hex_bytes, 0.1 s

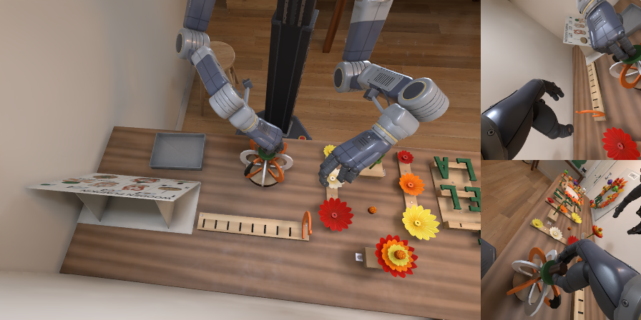R 59 724 395, 0 100 -1, 96 0 -27, 18, tips 15 30 124, 23 63 125, 6 63 125, -10 42 56, -22 41 51. L 221 603 239, -8 93 -35, 94 18 28, 63, tips 15 -8 124, 24 -85 126, 6 -86 125, -10 -40 66, -21 -39 59. Base. Camera 908, -3 90 43, 100 4 0

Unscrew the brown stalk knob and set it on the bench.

8008008007F5813595F7B800800800800800800800800800800800800800800800800800800800800800599800800800800800800800800800800800800800800800800800800
